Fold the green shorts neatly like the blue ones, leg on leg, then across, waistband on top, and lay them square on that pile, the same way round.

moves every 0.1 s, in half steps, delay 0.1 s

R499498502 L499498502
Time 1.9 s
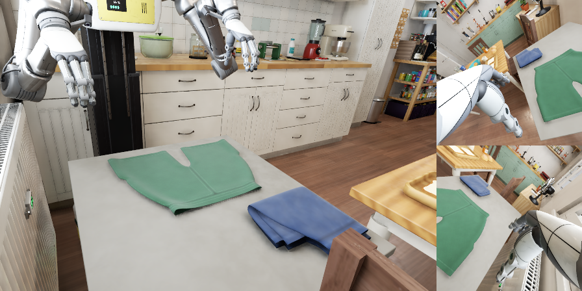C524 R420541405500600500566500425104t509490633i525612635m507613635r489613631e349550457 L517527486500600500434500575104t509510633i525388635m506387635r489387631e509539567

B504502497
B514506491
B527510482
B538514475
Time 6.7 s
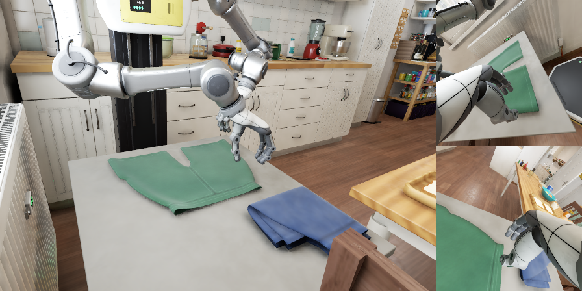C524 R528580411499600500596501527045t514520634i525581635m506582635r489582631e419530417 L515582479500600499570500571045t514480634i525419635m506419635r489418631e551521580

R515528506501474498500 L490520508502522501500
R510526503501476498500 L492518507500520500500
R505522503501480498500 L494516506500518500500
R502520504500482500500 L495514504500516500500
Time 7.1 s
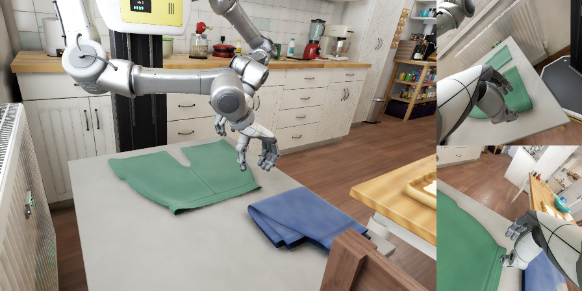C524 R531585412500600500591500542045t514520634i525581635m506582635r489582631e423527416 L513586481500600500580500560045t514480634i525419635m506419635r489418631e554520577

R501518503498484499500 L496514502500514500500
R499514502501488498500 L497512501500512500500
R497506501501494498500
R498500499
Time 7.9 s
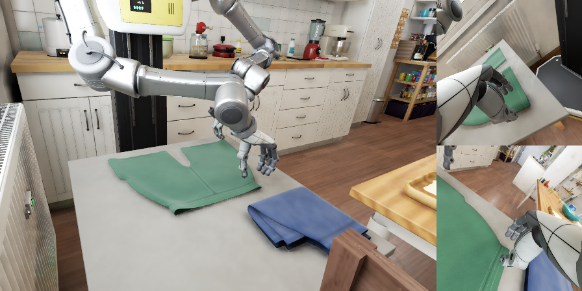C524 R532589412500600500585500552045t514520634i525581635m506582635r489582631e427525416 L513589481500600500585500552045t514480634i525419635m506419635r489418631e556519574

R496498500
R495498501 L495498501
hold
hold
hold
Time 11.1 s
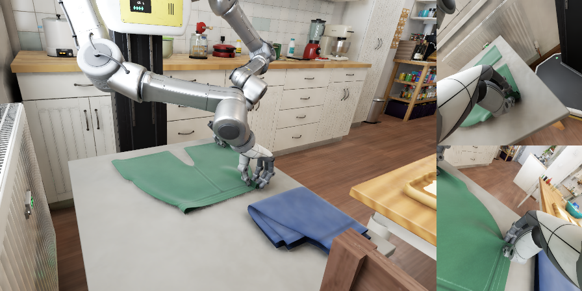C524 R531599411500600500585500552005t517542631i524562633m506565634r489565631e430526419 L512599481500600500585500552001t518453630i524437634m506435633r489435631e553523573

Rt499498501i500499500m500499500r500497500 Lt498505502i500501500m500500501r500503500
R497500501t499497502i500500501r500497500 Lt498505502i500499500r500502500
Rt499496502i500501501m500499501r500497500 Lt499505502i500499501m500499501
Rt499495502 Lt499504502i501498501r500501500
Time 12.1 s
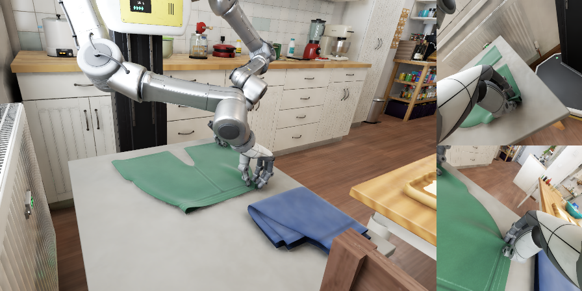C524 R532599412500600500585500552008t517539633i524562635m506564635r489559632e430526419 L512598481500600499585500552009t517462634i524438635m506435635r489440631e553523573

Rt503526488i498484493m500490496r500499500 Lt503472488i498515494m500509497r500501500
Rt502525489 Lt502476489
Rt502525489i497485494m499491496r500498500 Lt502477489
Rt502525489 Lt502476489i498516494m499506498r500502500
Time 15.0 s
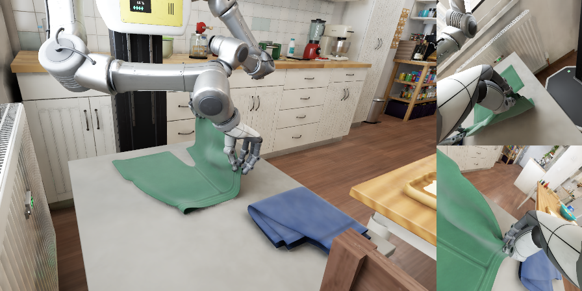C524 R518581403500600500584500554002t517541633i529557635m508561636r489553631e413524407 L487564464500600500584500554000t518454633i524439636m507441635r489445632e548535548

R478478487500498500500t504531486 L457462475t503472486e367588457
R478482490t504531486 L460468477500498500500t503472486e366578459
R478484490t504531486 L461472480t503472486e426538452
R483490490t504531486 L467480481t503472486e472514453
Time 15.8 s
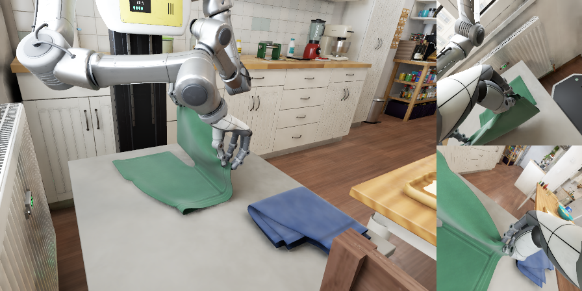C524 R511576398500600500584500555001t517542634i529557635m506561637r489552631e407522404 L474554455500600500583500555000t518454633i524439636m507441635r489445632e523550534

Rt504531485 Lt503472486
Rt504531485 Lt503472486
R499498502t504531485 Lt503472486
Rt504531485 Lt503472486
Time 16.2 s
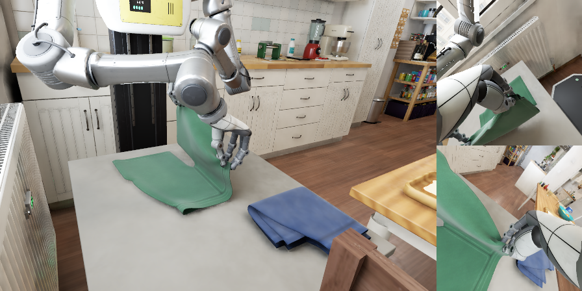C524 R511576398500600500583500556001t517542634i529557635m506561637r489551631e408522404 L474554455500600500583500555000t518454633i524439636m507441635r489445632e524550534

Rt504531485 Lt503472486
R501498503t504531485 Lt503472486
Rt504531485 Lt503472486
Rt504531485 Lt503472486
Rt504531485 Lt503472486
Rt504531485 Lt503472486
Rt504531485 Lt503472486
R497498501t504531485 L496500500t503472486
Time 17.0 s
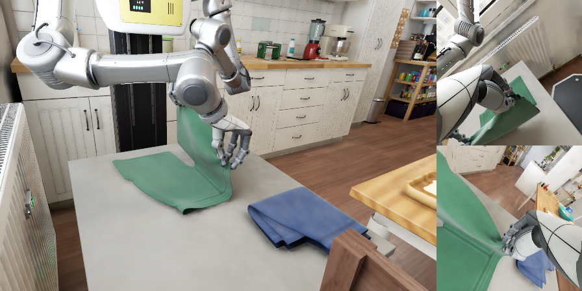C524 R511576398500600500583500556001t517542634i529557635m506561637r489551631e408522404 L474554455500600500583500555000t518454633i524439636m507441635r489445632e524550534

R492498498501500498500t504531485 L487502495501498498500t503472486
R487500495502500497500t504531485 L478504487503498495500t503472486
R483504490504500493500t504531485 L467512481504500493500t503472486
R479510488505498491500t504531485 L462520478505500491500t503472486
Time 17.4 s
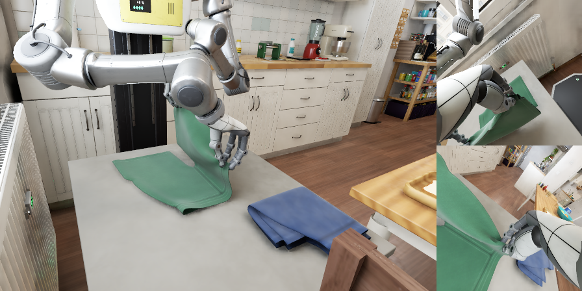C524 R509576397503600502583496556001t517542634i529557635m506561637r489551631e405523404 L470556452503600502583496556000t518454633i524439636m507441635r489445632e521551529

R476514486507498492500t504531485i492483492 L460526474505498491500t503472486
R476514486507500492500t504531485 L458532473505498491500t503472486
R475516488505500491500t504531485 L455536474505500491500t503472486e482500459
R475518488506498490500t504531486m500486494 L453536473505500491500t503472486e498492452
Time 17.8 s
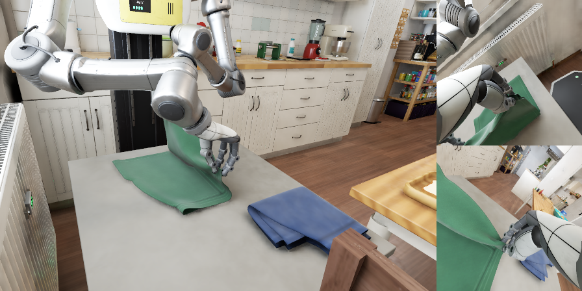C524 R504580394510599506582489556001t517542634i529557635m506561637r489551631e400525405 L461563446510599507582488556000t518454633i524439636m507441635r489445632e515551520

R476518486508498491500t504531486 L455538474505498491500t503472486r500501500e507486448
R477520484507498492500t504531485 L458542473505498491500t503472486e516480445
R479520485505498491500t504531485i493482492m498485493 L458544473504498493500t503472486e518476441
R478520487505500491500t504531485i493481492 L458544473504498493500t503472486e498484448
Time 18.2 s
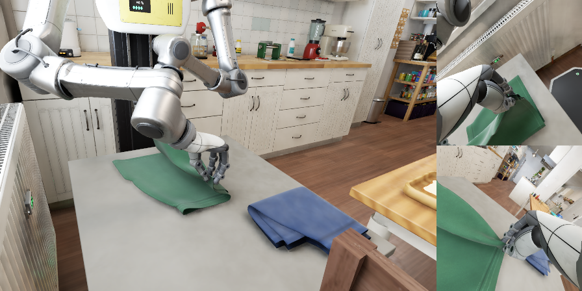C524 R500585390516598512580480556001t517542634i529557635m508561637r489551631e396526406 L451573440517598512580479556000t518454633i524439636m507441635r489446632e517547508

R475522488507500492500t504532485i492482492 L457546475506498494500t503472486
R475522488507498492500t504532485i494481491 L457546475506500494500t503472486
R479522488505498491500t504532485i502478490 L460544474504500493500t503472486
R484518491504500493500t504532485 L467538481503498495500t503472486
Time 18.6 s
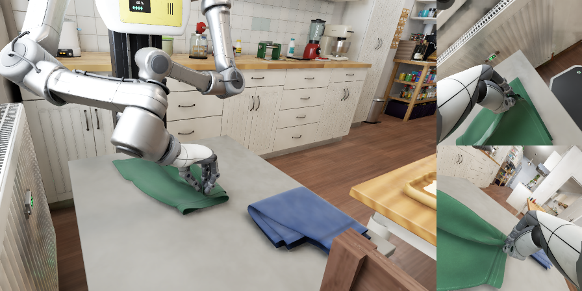C524 R495590387523596516578472556001t517542634i522559636m507559637r489551631e394528407 L442583434523596517578471555000t518454633i524439636m507441635r489446632e510546499

R492508498t504532485 L482520492501498498500t503472486
R497500501t504532485 Lt503472486
Rt504532485 Lt503472486
Rt504532485i496479491 Lt503472486
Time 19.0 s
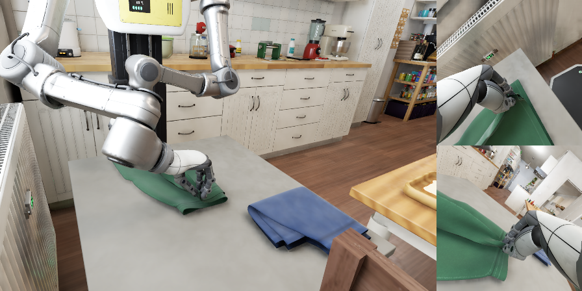C524 R494591387524596517578470555001t517542634i524558636m508559637r489551631e394529407 L440586433524595518577470556000t518454633i524439636m507441635r489446632e507546498

Rt504532485 Lt503472486
Rt504533485 Lt503472486
R502498501t504533484m498486493 L502500501t503472486
Rt504534484i494482491 L503498502t503472486
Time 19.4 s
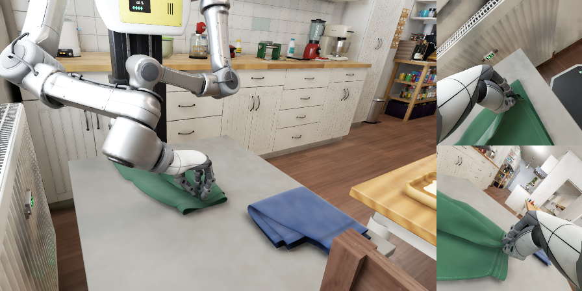C524 R494591386524596517578471555000t517541634i527555636m508559637r489551631e394529407 L440586433524596517577470556000t518454633i524439636m507441635r489446632e507546498

Rt504534484 Lt503472486
Rt504534484 L501498503t503472486
Rt504533484i495481491 Lt503472486
Rt504533484 Lt503472486
R501498503t504533484 Lt503472486
R499500502501498498500t504533484 L496504500501500498500t503472486
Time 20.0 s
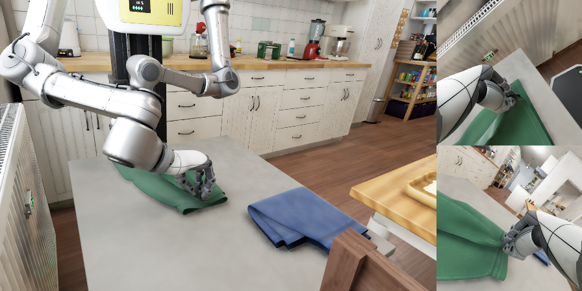C524 R494591386524596517578471555000t517541634i526556636m507559637r489551631e394529407 L440586433524596517577471556000t518454633i524439636m507441635r489446632e507546498

R494502499502498497500t504533484 L489510496502500497500t503472486
R491506495502500497500t504533484 L483516493502500497500t503472486
R490508494503500495500t504533484 L482522492503500495500t503472486
R490508497503500495500t504533484 L480524491503500495500t503472486
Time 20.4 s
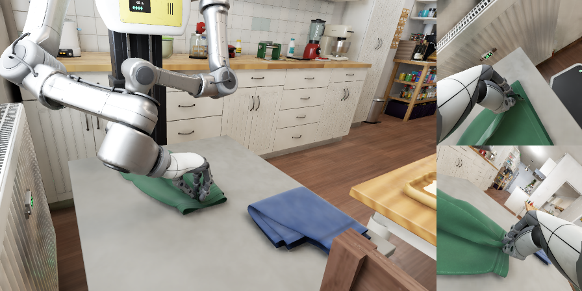C524 R493593386526595519577468556000t517541634i526556636m507559637r489551631e394529408 L438589431526595519577468555000t518454633i524439636m507441635r489446632e505546496

R490510497503500495500t504533484 L482524492503500495500t503472486
R492510498505500496500t504533484 L485520494502500497500t503472486
R494506499t504533484 L490518497502500497500t503472486e496490484
R498502499501500498500t504533484 L496510500t503472486e503490483
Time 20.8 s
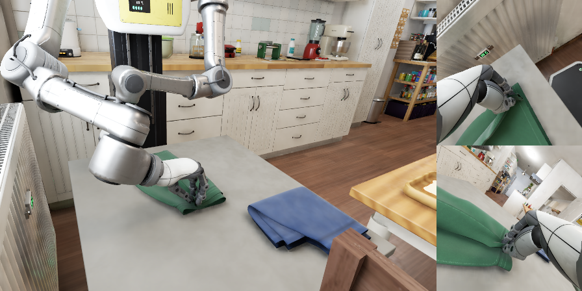C524 R491595384530593522575463554000t517541634i526556636m507559637r489551631e395529408 L434595429530593522575462554000t518454633i524439636m507441635r489446632e500544492

Rt504533484 L499502502t503472486
Rt504533484 Lt503472486
Rt504533484 Lt503472486
Rt504533484 Lt503472486
Rt504533485 Lt503472486
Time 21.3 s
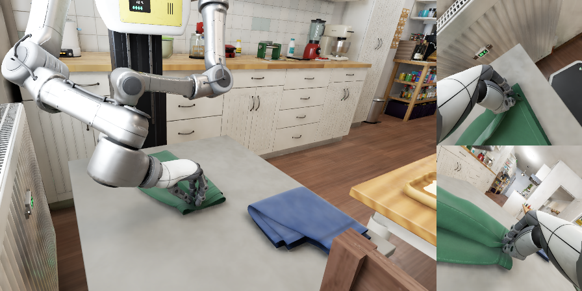C524 R490595384530593522575462554000t517541634i526556636m507559637r489551631e395529408 L434595429530593522575463554000t518454633i524439636m507441635r489446632e500544491

Rt503526488i496486493m499491494r500504501 Lt502479490i498515493m500504497r500496500
R499498502t500506496i498502498m499504497r500515502 Lt499498498i500501498m500493500r500489500e509492489
Rt497486500i500520501m499515499r500524500 Lt497517501i501487500m500487500r500476502
Rt497481501i499518501m499512499r500518500 Lt496522501i501484500m500486500r500483500
Rt497480501i499517500m500514500r500509499 Lt496522502i501484501m500487501r500492499
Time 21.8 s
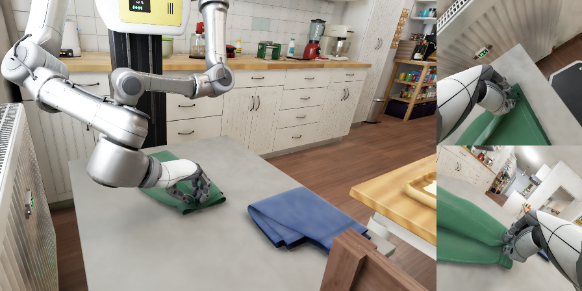C524 R490595384530593522575462554024t515531634i526572636m506571635r489572632e395529408 L434595429530593522575462554022t516467634i525428635m507430634r489426633e501543490

Rt499491500i499507499m500507500r500506499 Lt498510500i500493500r500496498
Rt500498500i499502499 Lt500502500i500499500
hold
Le506494490
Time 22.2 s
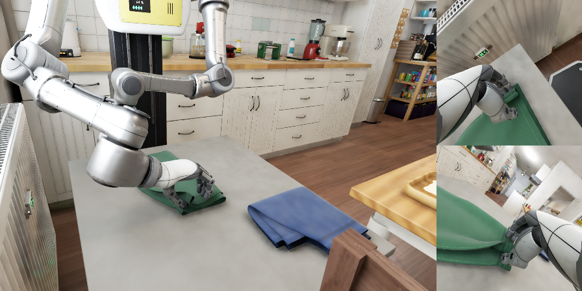C524 R490595384530593522575462554038t514524634i525578635m506578635r489578631e395529408 L434595429530593522575462554038t514476634i525422635m507422635r489422631e501543490

L499498502e511490485
Le509492489
R499496502 L500496500
Rt500499500
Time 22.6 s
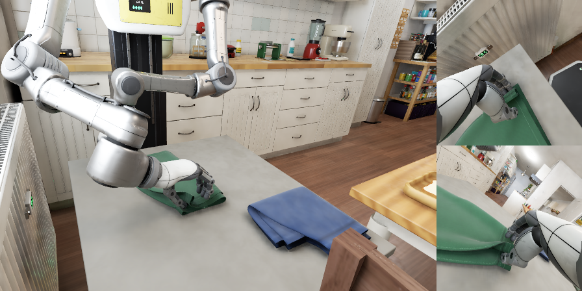C524 R490595384530593522575462554038t514524634i525578635m506578635r489578631e395529408 L434595429530593522575462554038t514476634i525422635m507422635r489422631e503542488

R497496501 L497496501
R497496501 L497496501
R497494501t500499500 L497496501
R497494501t500501500 L497496501
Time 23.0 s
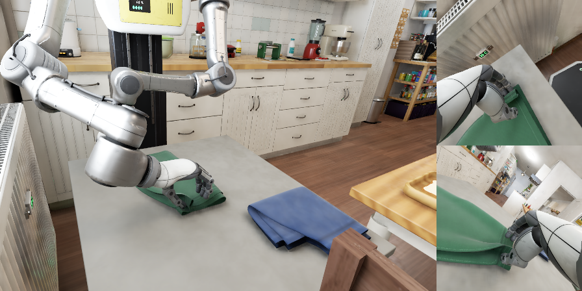C524 R490595384530593522575462554038t514523634i525578635m506578635r489578631e394529408 L433595429530593522575462554038t514476634i525422635m507422635r489422631e502542488

R496494500t500501500 L497496501
R496496500t500501500 L497494501
R496496500t500499500 L496494500e506490485
Rt500499500 Le509488484
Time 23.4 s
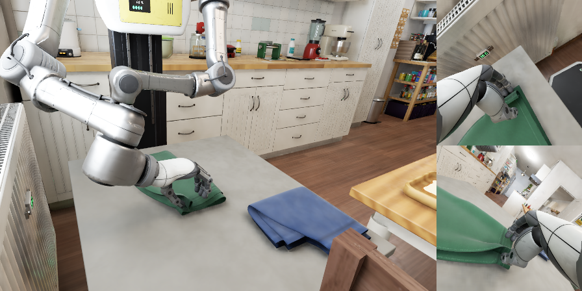C524 R489594383530593522575462554038t514524634i525578635m506578635r489578631e393529408 L432594428530593522575463554038t514476634i525422635m507422635r489422631e502541486

hold
hold
hold
hold
R494496499 L495498497e500494488
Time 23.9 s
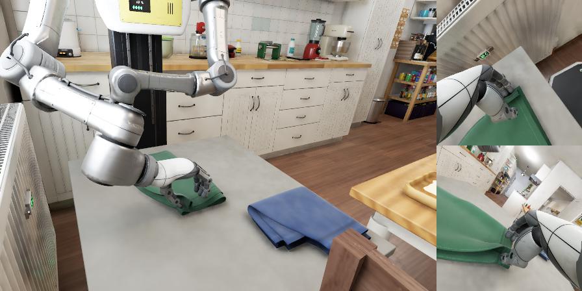C524 R489594383530593522575462554038t514524634i525578635m506578635r489578631e393529408 L432594428530593522575463554038t514476634i525422635m507422635r489422631e503540486

R487496495 L490496494e499488478
R483494493 L485494494e498484476
R485492494 L483494493e497484477
R487490495497502505500 L487492495494498506500e502494492
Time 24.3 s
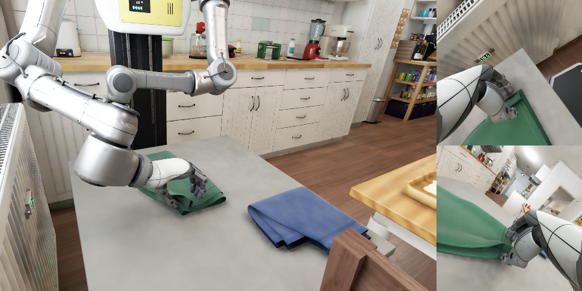C524 R486593381530593522575462554038t514524634i525578635m506578635r489578631e391528407 L429593426530593522575462554038t514476634i525422635m507422635r489422631e502537481

R488486497491504511500 L491486495491496511500
R489482498488506516500 L495482497486494515500
R493480500486506520500e478482482 L497480498484494519500
R495476504486508520500 L500478500484494519500
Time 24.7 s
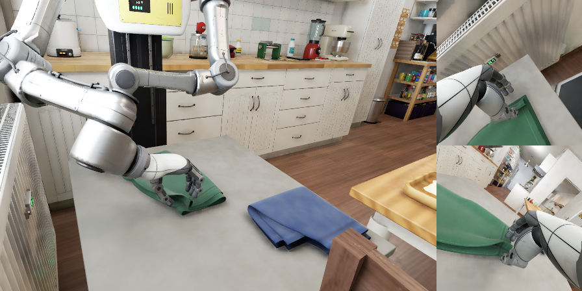C524 R483591380522596515580473554038t514523634i525578635m506578635r489578631e387528406 L427591425521596516576473559038t514476634i525422635m507422635r489422631e504538483

R497474505488508521500 L504476500484496519500
R499472506489506519500 L506474501485496517500
R502472508488506516500 L508474502486494515500
R503472506489506515500 L509476505489496515500
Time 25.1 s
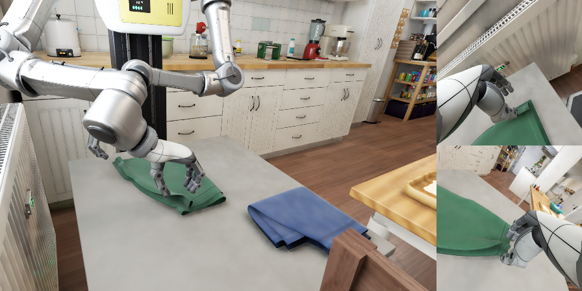C524 R482586380508600505585491551038t514523634i525578635m506578635r489578631e383524403 L427585424508600505576491564038t514476634i525422635m507422635r489422631e510542490

R502474508492504514500 L509478505490498513500
L505486503493498508500
hold
hold
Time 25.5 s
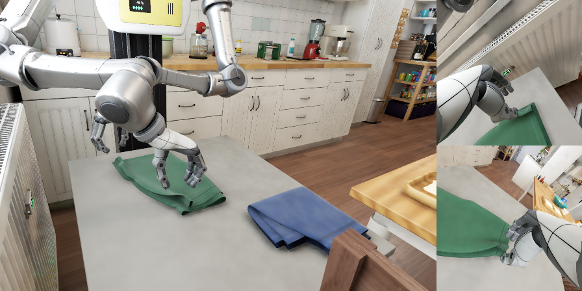C524 R482582381500600500587500549038t514523634i525578635m506578635r489578631e382521401 L428582424500600500575500566038t514476634i525422635m507422635r489422631e514544496

R501496503
R502496504t500502500i500499500m500498500r500499500 L502498504t500498500i500502500m500502500r500501500
R511498509t501505500i500495500m500495500r500495500 L508498510t501495500i500505500m500505500r500505500
R522500513t501508500i500492500m500492500r500492500 L517500515500502500500t501492500i500508500m500508500r500508500
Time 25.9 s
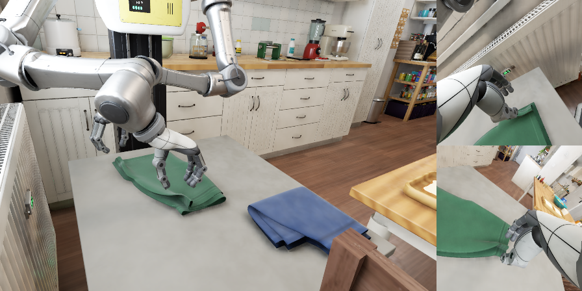C524 R483582381500600501587499549034t514525634i525576635m506576635r489577631e383522401 L429582425500600500575500566034t515474634i525425635m507424635r489424631e514544496

R529502517497498501500t502510500i500490500m500490500r500490500 L522502518t502490500i500510500m500510500r500510500
R533506519t502510500i500489500m500489500r500490500 L526506520499504502500t502490500i500511500m500511500r500510500
R532510521499498502500t500503499i500498499m500499499r500494500 L525510521499504502500t501495500i500506500m500505500r500504500
R530514520499496502500t501513496i499492497m500496498r500496500 L525516521499504502500i500504500m500504500r500504500
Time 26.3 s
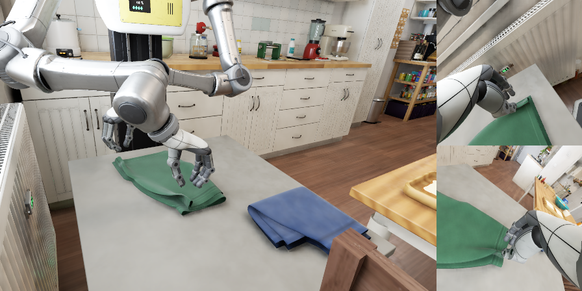C524 R489583384500600500587500550013t516536634i525565636m506565635r489566631e388522401 L433583428500600499577501564012t516464634i525436636m507435635r489434631e518544499

R530516520t500500501i500498500m500497500r500499500 L522518522499504502500m500501500
R528518516497498501500t500499501i501499501m500497501r500499500 L521520519499506502500t500494498i499505498m500503499
R523520516499496502500i501504501m500502500 L518522517t500499501i500500499m500501500
R518522513499496502500t501511497i499495499m500497499 L514524515500504500500t500498500i500501500m500501500
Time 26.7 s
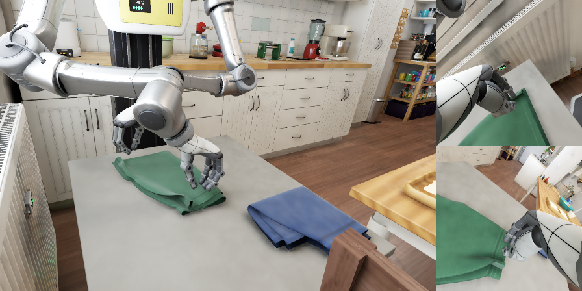C524 R495588388498600499585502553010t516537634i525563635m506563635r489563631e396524403 L438588432498600498579502561005t517460633i524440634m507438635r489437631e524544505

R513522510t500500501i500499500m500499500 L510522511499506502500t500494498i500503499m500502499
R509520505497496501500t500502500i500499500m500500501 L505522507499506502500t500499500i500498501m499500500
R502518504t500508497i500496498m500498499 L500520504t500502501i500498501m500499500
R496516500t500498501i500501501m500500501 L496516502500502500500
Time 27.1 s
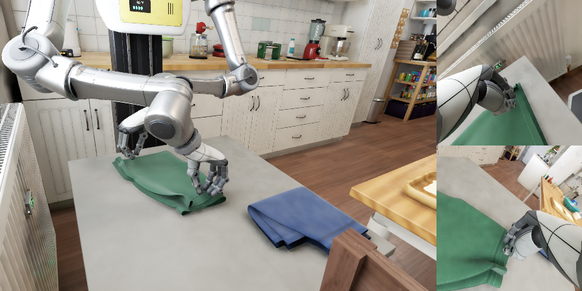C524 R498593389497600498584503555002t517543633i525560634m506562635r489563631e400525405 L440593434498600498581503558005t517459634i525438635m506438635r489437631e526544507

R491512495 L494512499
R490510494t499493502m500501501 L490510497
R487508495 L490508497
R485506494 L490506497
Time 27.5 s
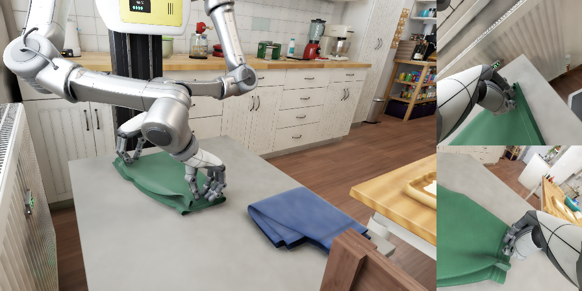C524 R495596388497600498584503555007t517539634i525562636m506562636r489563631e399526405 L438596433498600498582503558007t517461634i525438636m507438635r489437631e524544506

R485504494 L489504496
R487502495 L489504496
R490502494 L490502497
R491502495 L494502499
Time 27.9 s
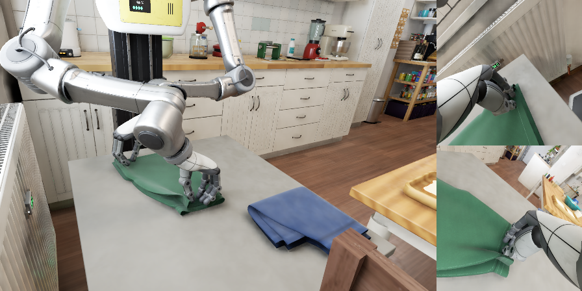C524 R493597386497600498584503555007t517539634i525563636m506562636r489563631e397526405 L436597431498600498582503558007t517461634i525438636m507438635r489437631e522545505

hold
L499500502
hold
R499500502i500499499
L500500500499500502500i500499500
L499500502498500503500
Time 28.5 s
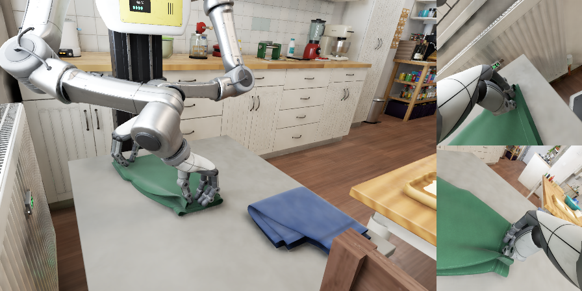C524 R492597386497600498584503555007t517539634i525562636m506562636r489563631e397526405 L435597431498600498582503558007t517461634i525438636m507438635r489437631e521545505

L501500503495500504500
Rm501500499 L501500503495500504500
hold
R499500502
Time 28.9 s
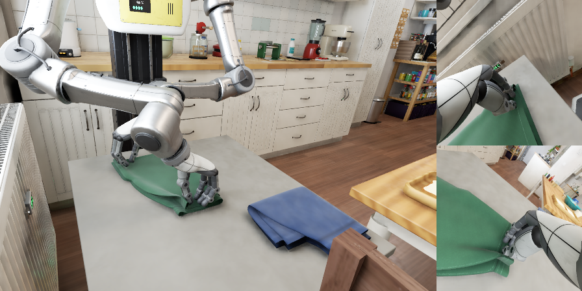C524 R492597386497600498584503555007t517539634i525562635m507562635r489563631e397526405 L435597431494600496581507558007t517461634i525438636m507438635r489437631e522545507

Li501499500
Ri500500501m500501501
Rm499501501
Rt499491500
Rt497482500
Rt495472502
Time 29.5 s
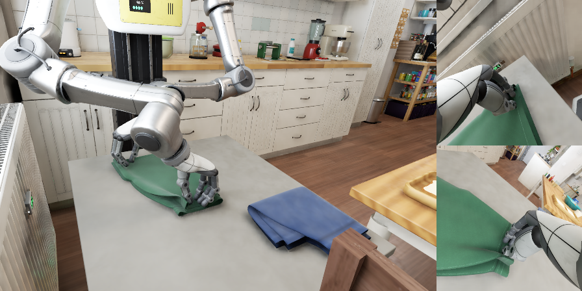C524 R492597386497600498584503555008t516538634i525562636m506562635r489563631e397526405 L435597431494600496581507558007t517461634i525437635m507438635r489437631e522545507

Rt495472500 Li499500500
Rt497478499
Rt497483498
hold
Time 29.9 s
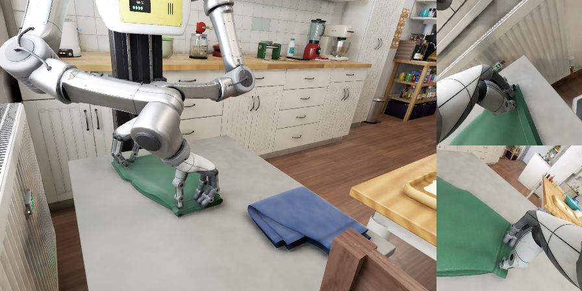C524 R492597386497600498584503555041t511505635i525561636m506562635r489563631e397526405 L435597431494600496581507558007t517461634i525437635m507438635r489437631e522545507

hold
hold
hold
Li499494500m500493499r500493500
Lm499493499r500491501
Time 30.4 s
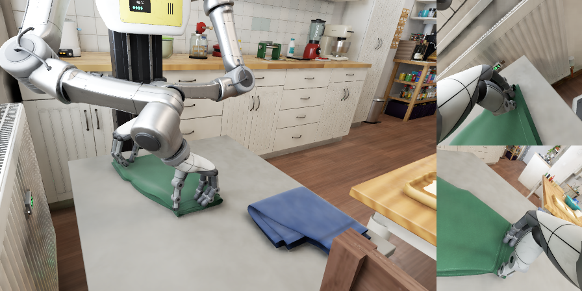C524 R492597386497600498584503555048t510498634i525562636m506562635r489563631e397526405 L435597431494600496581507558007t517461634i524438635m507438635r489437631e522545507

Li499492501m499492500r500490501
Li500490501m500490502r500489501
Li500490501m500490502r500490501
Li500490501m500490501r500490501
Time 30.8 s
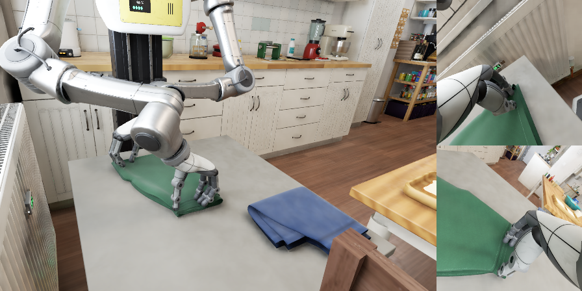C524 R492597386497600498584503555048t510498634i525562636m506562635r489563631e397526405 L435597431494600496581507558019t517461634i523426636m506426635r489423632e522545507

Li501490500m500490500r500490500
Lt500501500i501490500m500490500r500490499
Li501490500m500490500r500491499
Li501490499m501490500r500491499
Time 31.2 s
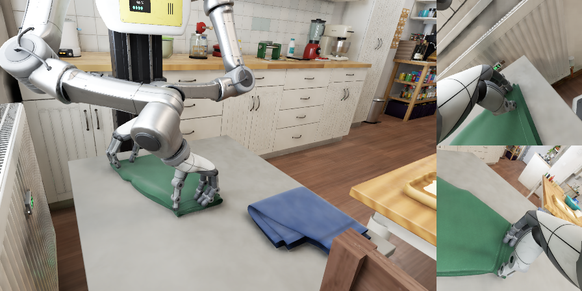C524 R492597386497600498584503555048t510498634i525562636m506562635r489563631e397526405 L435597431494600496581507558031t517461634i524414636m506413636r489410632e522545507

Li500491499m501492500
Li500494499
hold
hold
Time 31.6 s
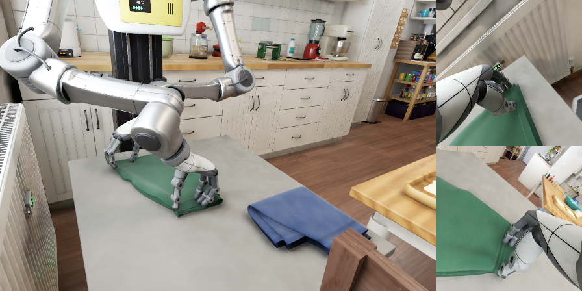C524 R492597386497600498584503555048t510498634i525562636m506562635r489563631e397526405 L435597431494600496581507558041t517462634i525404635m507404636r489403631e522545507

R501488503t503521500i501517500m500518501r500516501 L502488501t497517500i500513500m500513500r500514500
R501474503i499527498m500528499r500522501 L503476502t495529499i500510500m500510500r500510500
R501468503500502500500t502511500i499531498 L502472504500498500500t496528499i500504500m500503500r500503500
R499468502502508501500t500498499i500516499m500514499r500512499 L504470505502494501500t498514499i500496500m500496499r500495500
